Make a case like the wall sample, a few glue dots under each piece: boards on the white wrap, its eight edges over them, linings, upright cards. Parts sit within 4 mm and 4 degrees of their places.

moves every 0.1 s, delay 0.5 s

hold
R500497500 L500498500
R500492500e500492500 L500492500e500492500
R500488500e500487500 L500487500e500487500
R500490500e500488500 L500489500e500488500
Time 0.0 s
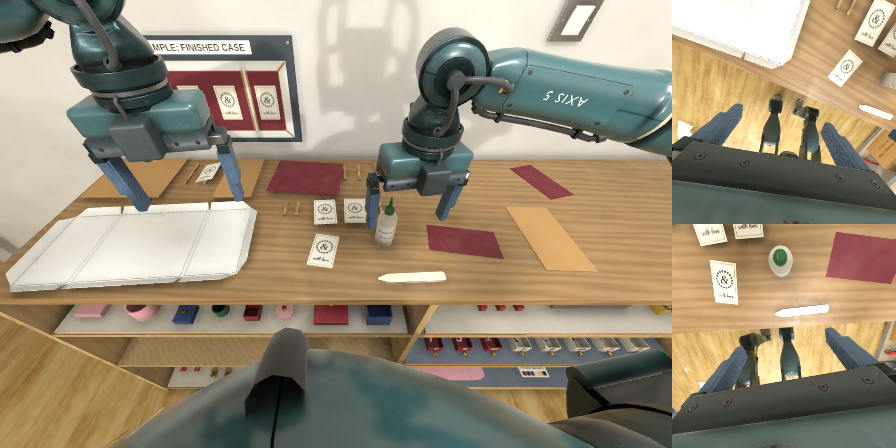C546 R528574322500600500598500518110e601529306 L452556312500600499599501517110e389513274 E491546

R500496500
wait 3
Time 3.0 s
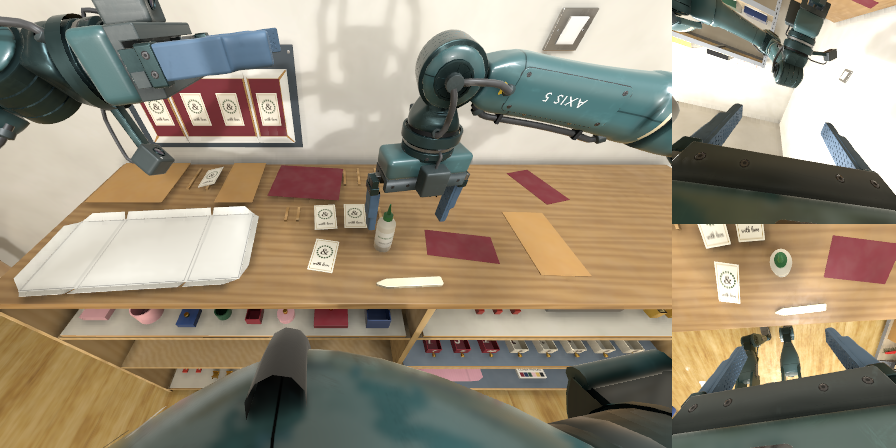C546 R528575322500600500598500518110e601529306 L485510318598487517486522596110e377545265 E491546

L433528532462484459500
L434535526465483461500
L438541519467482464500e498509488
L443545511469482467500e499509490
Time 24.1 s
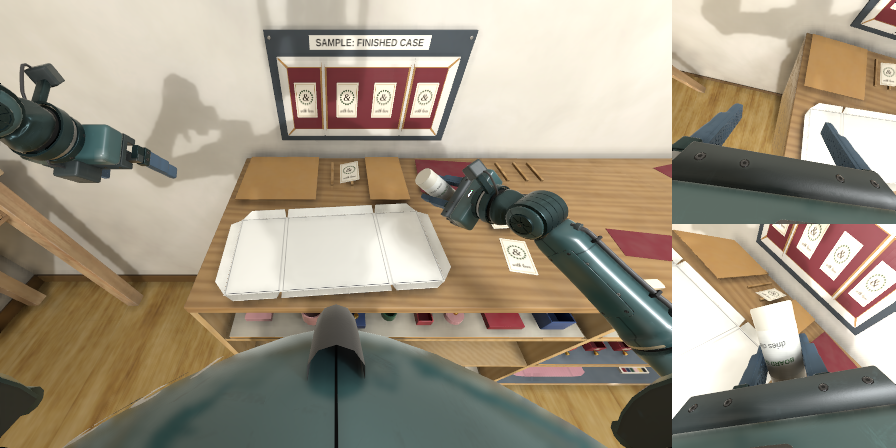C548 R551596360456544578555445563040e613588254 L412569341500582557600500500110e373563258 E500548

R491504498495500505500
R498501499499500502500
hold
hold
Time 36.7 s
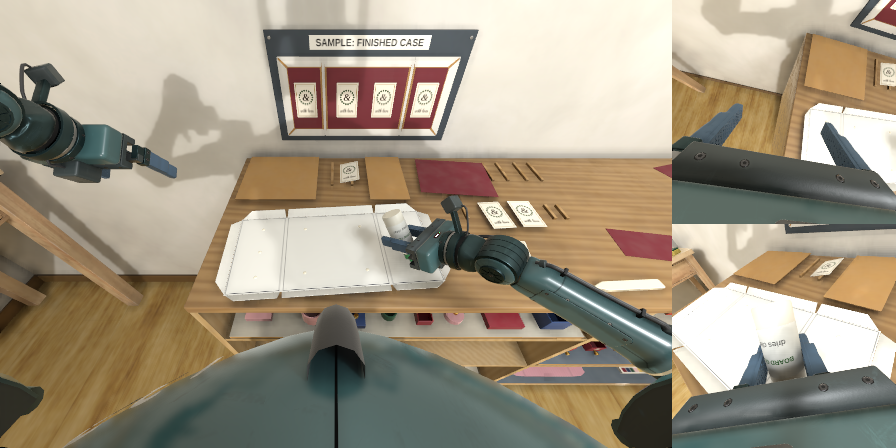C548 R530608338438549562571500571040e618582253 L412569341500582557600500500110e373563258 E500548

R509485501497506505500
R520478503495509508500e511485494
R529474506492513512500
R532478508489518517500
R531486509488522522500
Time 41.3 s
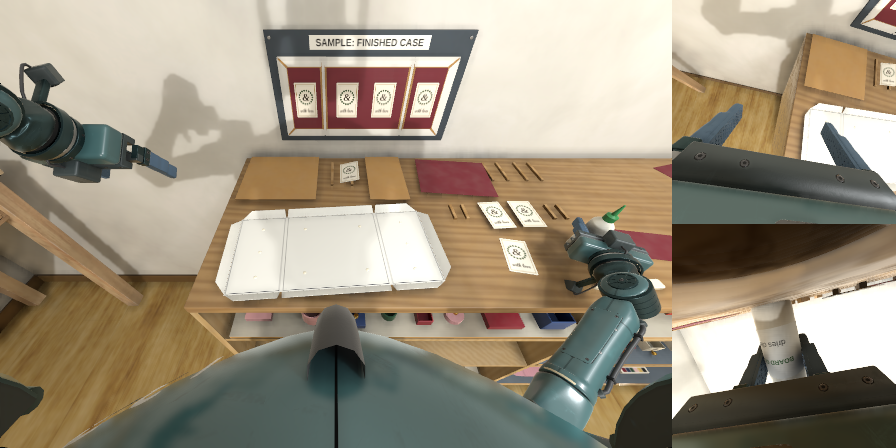C548 R646610346542519589410501543042e567613250 L412569341500582557600500500110e373563258 E500548

R496492493500500500540
R493486487500500500540
R491480481500500500536
R490474479500499499500
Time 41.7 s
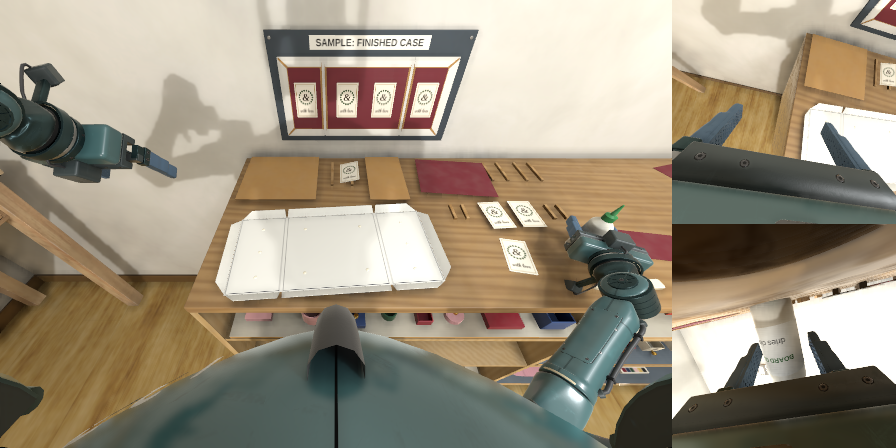C548 R646610346542519589410501543065e567613250 L412569341500582557600500500110e373563258 E500548

R490470480499499498500
R489465484496498496500
R487457488493496493500
R481459493489493487500
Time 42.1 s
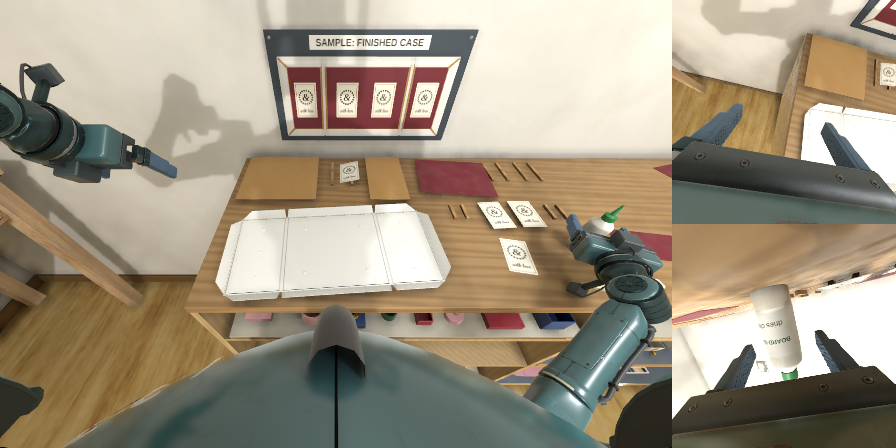C548 R644606342542519589410501543088e565614249 L412569341500582557600500500110e373563258 E500548

R472471499484489480500e524498488
R465484503482486476500e525498482
R459491505481485474500e523497484
R457495507480485474500e524496489
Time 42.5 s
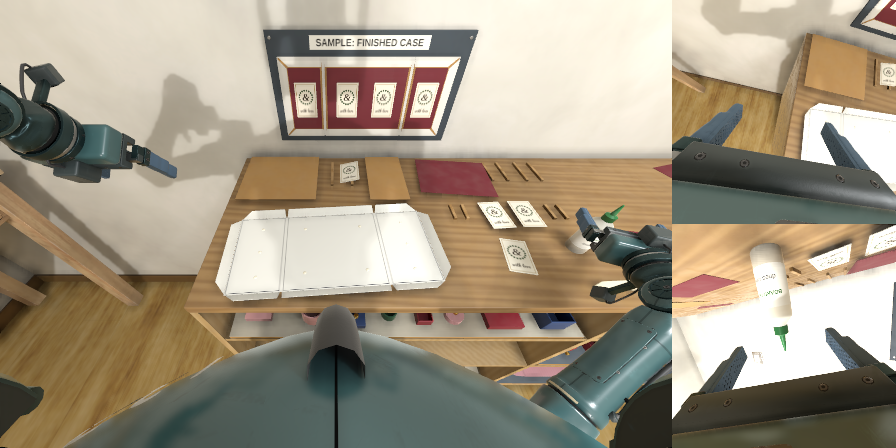C548 R639589334541521589409509540110e564614247 L412569341500582557600500500110e373563258 E500548

R458497507480485474500e527493494
R460498507481483473500e531491497
R463499507483481474500e533488500
R466500507484479475500e535485503
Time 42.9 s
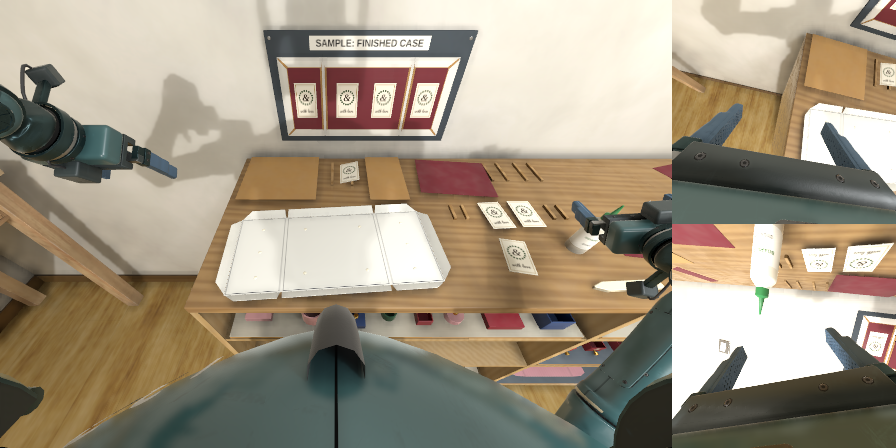C548 R627580334533530589411542519110e572614243 L412569341500582557600500500110e373563258 E500548

R469500507485479476500e536482507
R472501505485479476500
R475502503484479475500
R478502501485477475500
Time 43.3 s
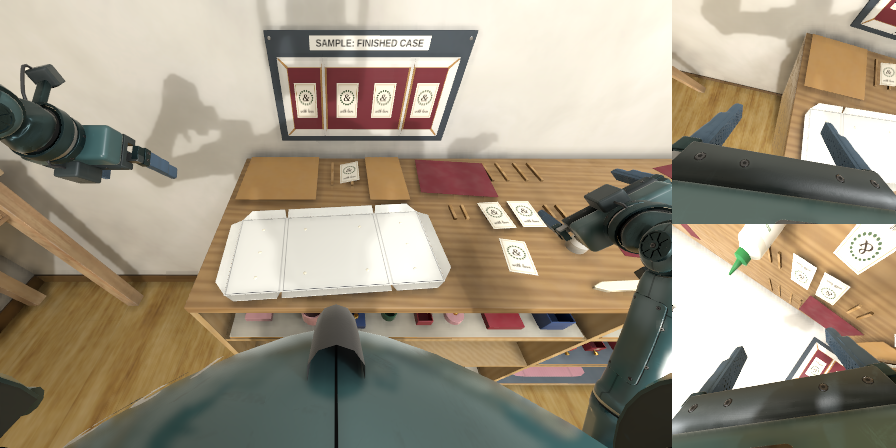C548 R609579336527544586435574482110e583611240 L412569341500582557600500500110e373563258 E500548

R482502499487476477500
R485502496488475478500
R487502493488474478500
R491502492488474478500
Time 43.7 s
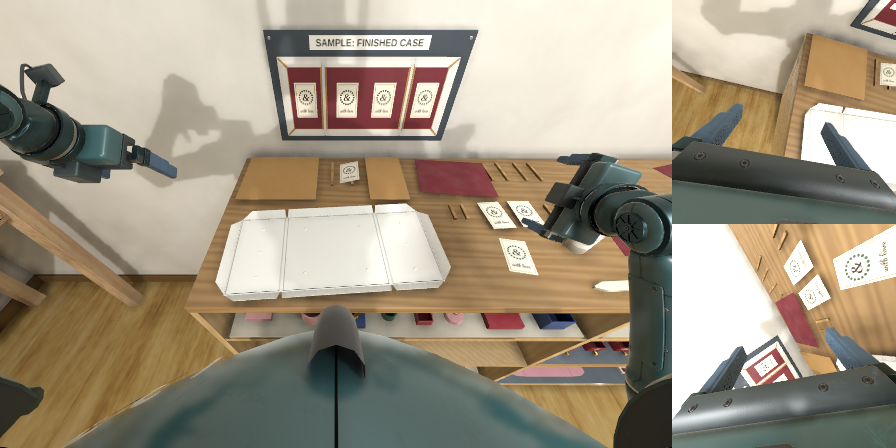C548 R596579339519555581477583449110e598603243 L412569341500582557600500500110e373563258 E500548

R495502492488474478500
R498501491489473479500
R501501491490472480500
R504502492490471481500
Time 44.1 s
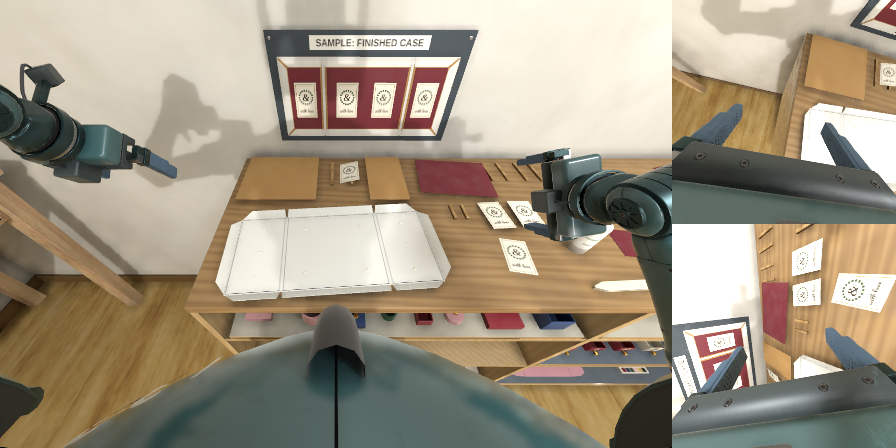C548 R589580338511566575527570434110e611592247 L412569341500582557600500500110e373563258 E500548

R506502492491470481500
R508501492491471482500
R510501492492472482500
R509500494493476485500
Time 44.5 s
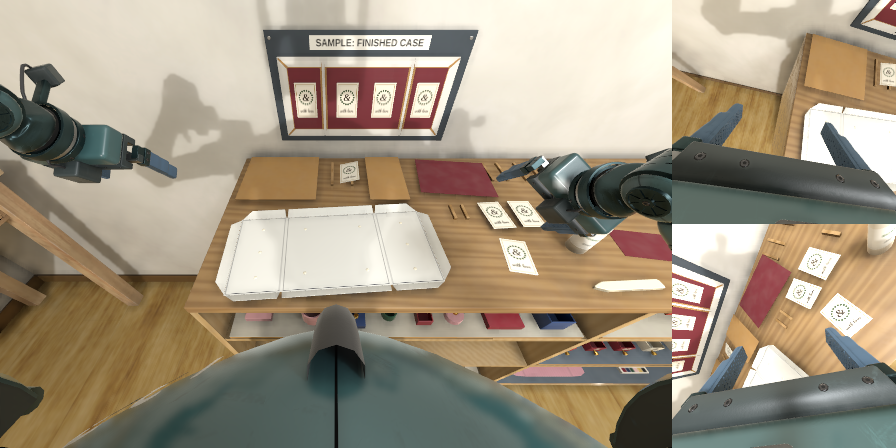C548 R587581333505576565576539448110e623577247 L412569341500582557600500500110e373563258 E500548

R506501496495484490500
R503500498497491494500
R501501499
hold
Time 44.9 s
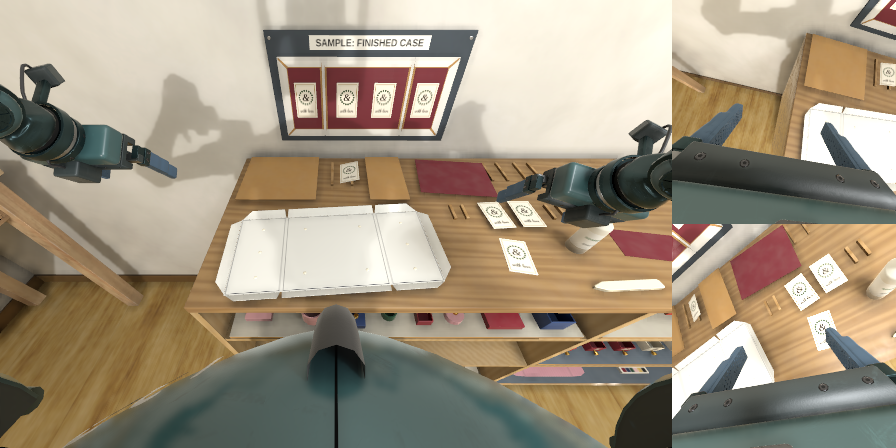C548 R590581330500584555598510484110e629566244 L412569341500582557600500500110e373563258 E500548

hold
hold
B500503500
B500509499
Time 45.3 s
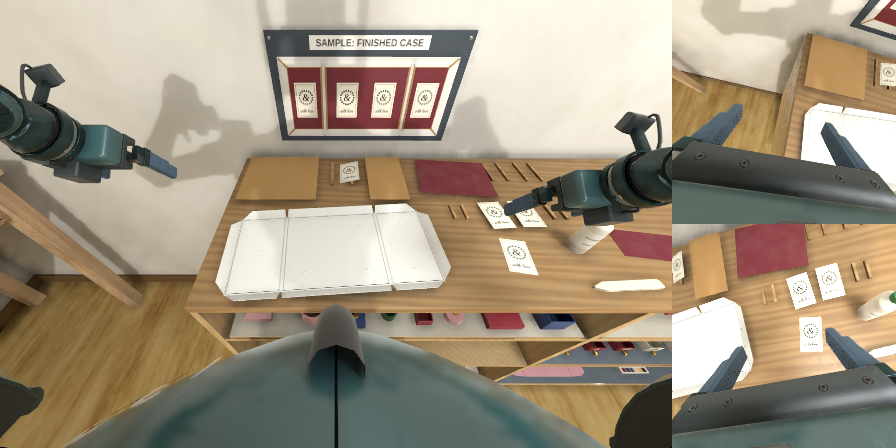C548 R592581329500587550600500501110e631562243 L412569341500582557600500500110e373563258 E500548

B500517498
B499522498
B499522499
B500516499
hold
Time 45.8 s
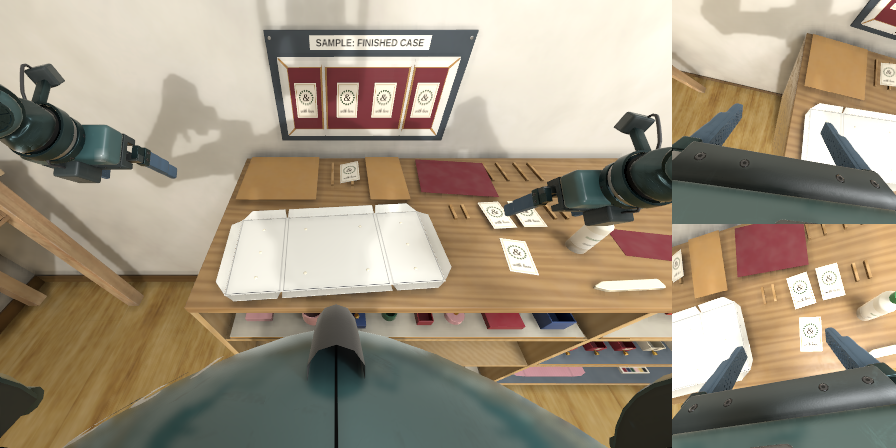C548 R592582329500587550600500500110e630561243 L412569341500582557600500500110e373563258 E500548

hold
hold
hold
hold
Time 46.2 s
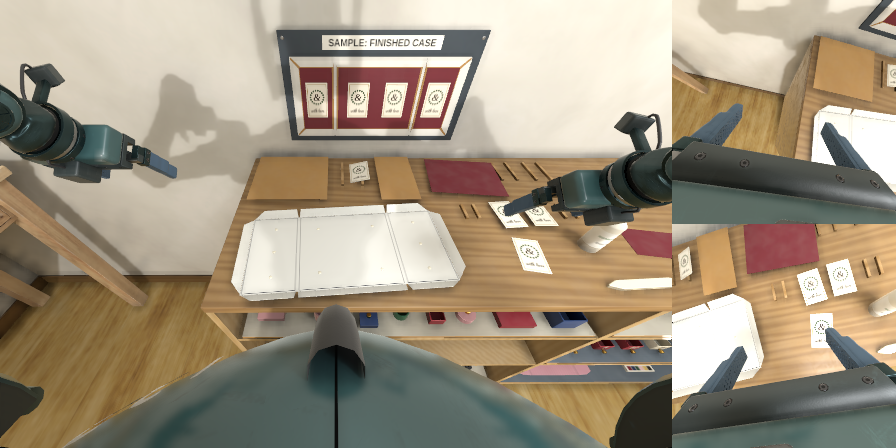C548 R592581329500587550600500500110e632561244 L412569341500582557600500500110e375563258 E500548

hold
hold
R495502504 L500502502
R488504510 L501505506
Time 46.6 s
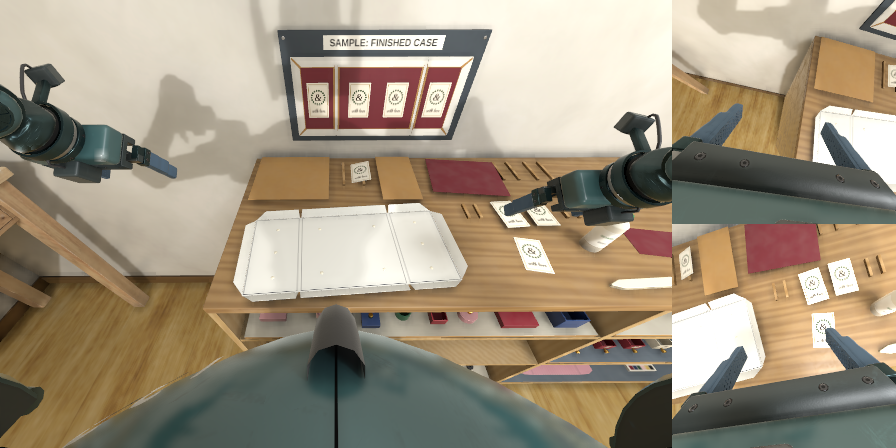C548 R592582329500587550600500500110e631561243 L412569341500582557600500500110e373563258 E500548

R479508518501500499500 L502509511500500501500
R471511525502500499500 L503512516
R465513530502500499500 L503516521501500501500
R461513532502500499500 L504519525501500502500
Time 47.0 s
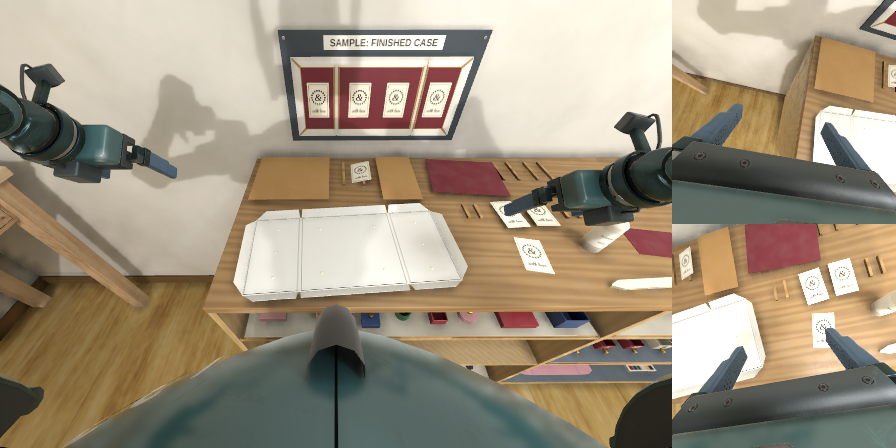C548 R592582329500587550600500500110e631561243 L412569341500582557600500500110e373563258 E500548

R460513532502500498500 L505521527501500502500
R461513531502500498500 L505521527
R462513531502500499500 L504521527501500502500
R462513532503500499500 L504521527501500502500
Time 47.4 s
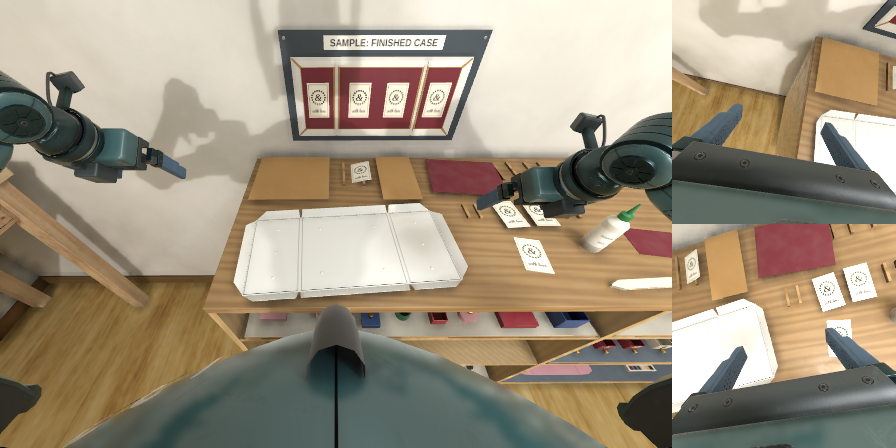C548 R580586339501586552600498500110e624570259 L413575348499582558600501500110e376566263 E500548

R462514532 L505521527501500502500
R462514532502499499500 L505521527501500502500
R461514532502499499500 L504521527
R461513532503500499500 L504521527501500501500
